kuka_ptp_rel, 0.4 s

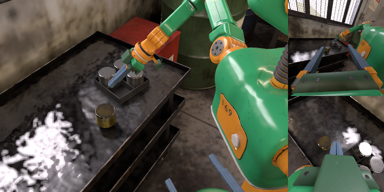R joints 29 113 -59 126 -133 20 -123, 367 -361 735, 68 -1 -74, -2 -100 0, 0. L joints -5 34 40 134 -51 85 -19, 255 108 912, 20 -98 -7, -93 -21 31, 80. Torso joints 595. Camera 393 331 1354, -14 -70 -70, -98 19 1

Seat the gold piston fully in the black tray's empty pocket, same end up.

R: PTP_REL {A1 -14.20, A2 2.36, A3 7.57, A4 -2.24, A5 7.97, A6 -10.27, A7 -12.41}
R: GRIP(79.6)
